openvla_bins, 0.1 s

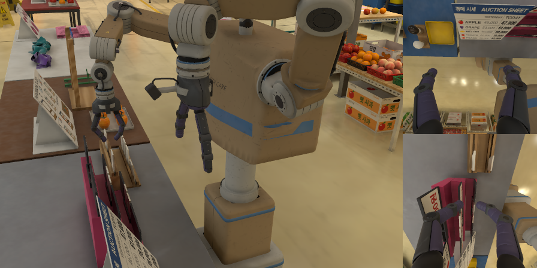R -312 11 1427, 1 90 44, 94 -15 29, 24, tips 0 -20 146, 0 20 146. L -17 25 811, -1 90 44, -39 -41 83, 126, tips 0 75 146, 0 -74 147. Base. Camera 888, 2 -90 -44

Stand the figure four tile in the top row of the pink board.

128 126 144 128 128 128 50 128 128 128 128 128 128 128 128 128 128 128 128 255 128 128 128 128 128 128 128 128 128
